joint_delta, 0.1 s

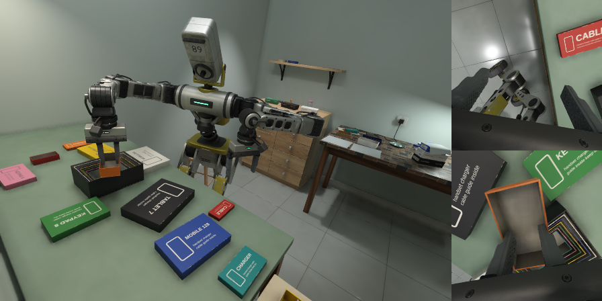R joints 101 15 -96 56 101 -94 -3, 568 -109 157, 0 0 -100, 69 -73 0, 32. L joints 92 74 -84 127 95 -96 97, 337 287 117, 0 0 -100, 69 -72 0, 100. Torso joints 336. Base. Camera 1058 427 526, -87 -26 -41, -33 94 11

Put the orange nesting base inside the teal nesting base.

R500502500505500500508503
